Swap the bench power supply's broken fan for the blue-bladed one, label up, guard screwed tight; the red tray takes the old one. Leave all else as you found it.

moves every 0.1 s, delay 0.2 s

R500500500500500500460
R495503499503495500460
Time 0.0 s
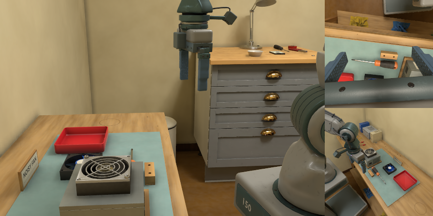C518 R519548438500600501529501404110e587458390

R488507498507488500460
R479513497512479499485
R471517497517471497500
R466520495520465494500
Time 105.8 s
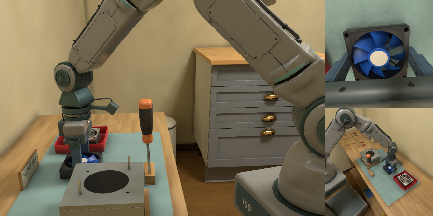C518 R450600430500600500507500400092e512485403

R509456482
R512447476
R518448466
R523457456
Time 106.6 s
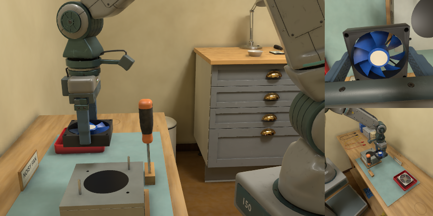C518 R462569407499600501507501400091e537466390

R520504460
R514502472
R508501485
hold
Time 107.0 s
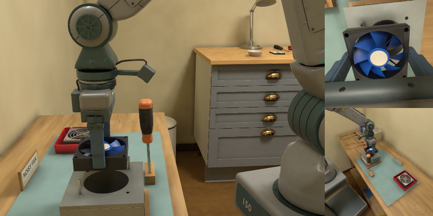C518 R474570383500600501508501400091e547462384

hold
hold
hold
R499502500499499500500
R498504499
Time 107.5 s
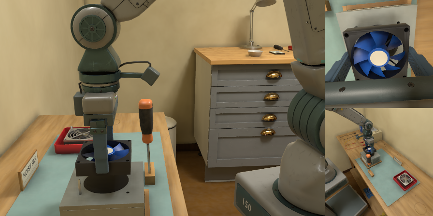C518 R475570381500600501507501400091e549462383

R498505499
R499505500
R500506500
R500506500
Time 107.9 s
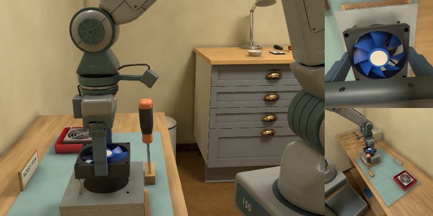C518 R474571380500600500508500400091e547462383

R499506500
R500505500
R500505500
R500505500
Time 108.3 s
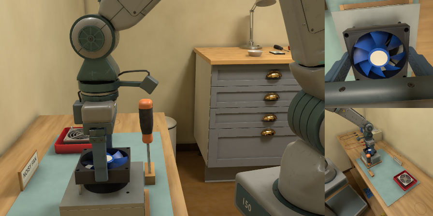C518 R474574380500600500508500400091e546463383

R499506500
R499506500
R500505500
R500505500
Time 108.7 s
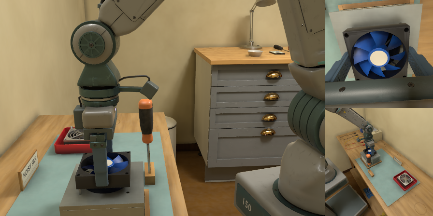C518 R474576381500600500508500400091e544463383

R500506500
R499506500
R499505500
R500500500
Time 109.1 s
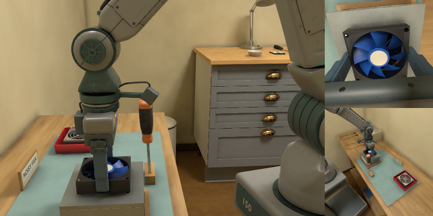C518 R475579381500600500508500400091e543464382

hold
hold
hold
hold
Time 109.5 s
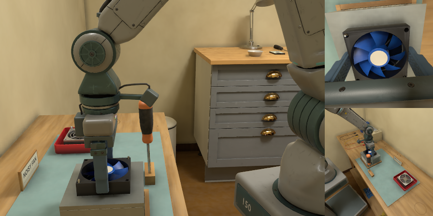C518 R474580380500600500508500400091e543464382

hold
R500500500500500500510
R499500500500500500509
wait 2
R501498500
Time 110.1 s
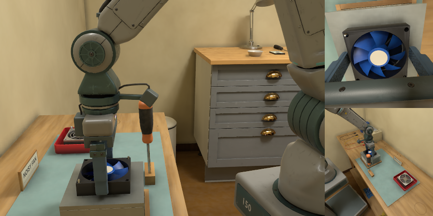C518 R474580380500600500508500400100e542464382

R500492500
R500485501
R498480506
R495479515
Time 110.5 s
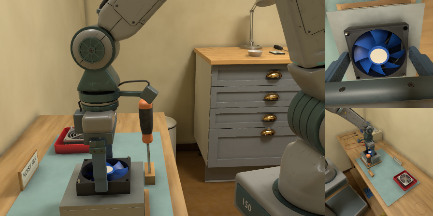C518 R474578380500600500508500400100e543464382

R488483531
R483489545
R479496555
R478500559
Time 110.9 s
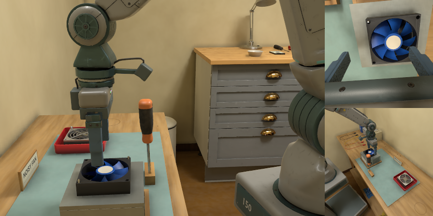C518 R471569390500600500508500400100e546463385

R477505560
R477510560
R478515560
R478518559
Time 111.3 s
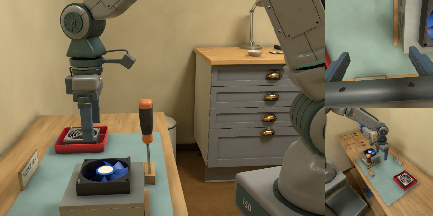C518 R462569412500600499508499400100e536467392

R478521558
R478523557
R479525556
R479526554
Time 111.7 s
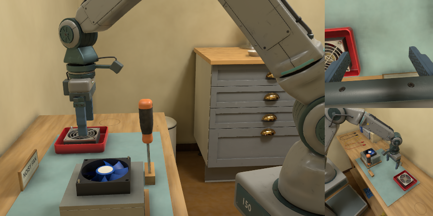C518 R451578442501600499508499400100e522477403

R481524548
R484520541
R488514529
R492509519
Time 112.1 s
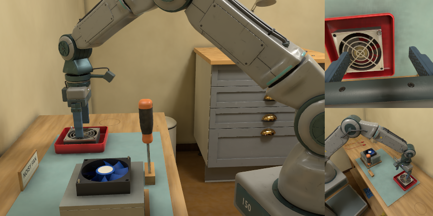C518 R443589464500600499508499400100e510493417

R496504509
hold
hold
hold
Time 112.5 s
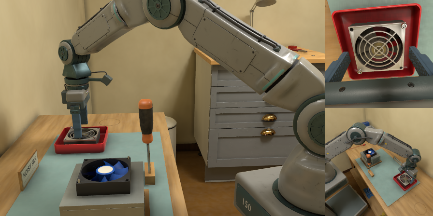C518 R440593471500600499508499400100e507501424

hold
R500505500501501500500
R501510500
R501509500
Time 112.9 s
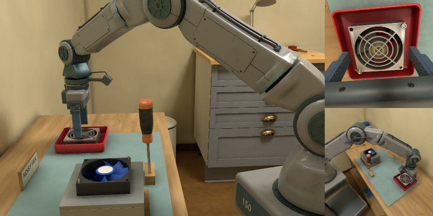C518 R440593471500600500508500400100e507501424

R500504500500501500500
R500501500
R500501500500500500485
hold
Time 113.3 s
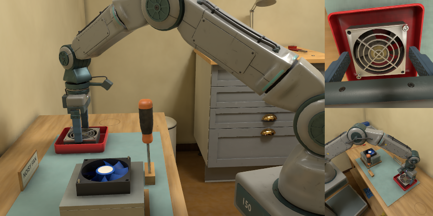C518 R440596471500600500506500400100e506502424

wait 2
R500499500
R500496500500500500490
R500492500
R500487500
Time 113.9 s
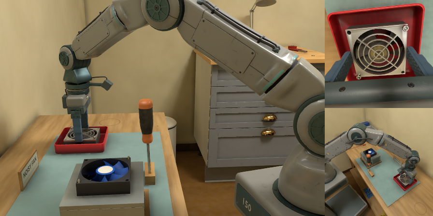C518 R440596471500600500507500400091e506502424

R500484500
R500482500
R501481498
R504479489
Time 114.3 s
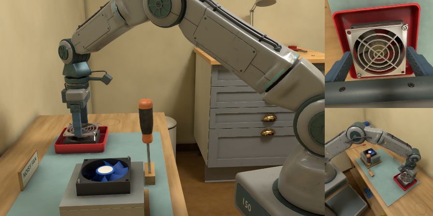C518 R440592471500600500507500400091e507500423

R509477477
R514474462
R518473451
R521474443
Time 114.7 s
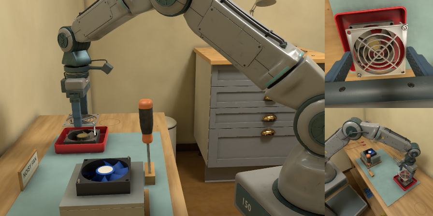C518 R442582466500600500507500400091e511493419

R523477439
R524480437
R524483436
R524487435
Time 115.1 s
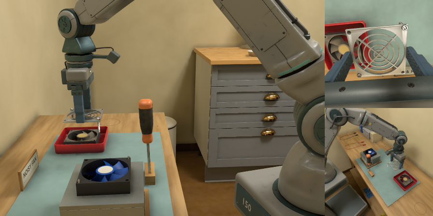C518 R449572446500600501507501400091e523477404

R524491434499499499500
R525496434
R524500435
R522502440
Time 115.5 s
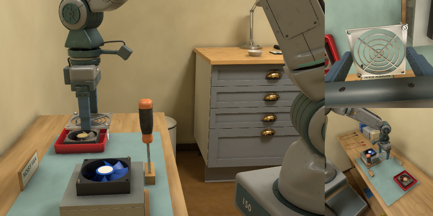C518 R461565414500600501507501400091e537466392

R520504447
R515504458
R511503471
R505501485500499500500
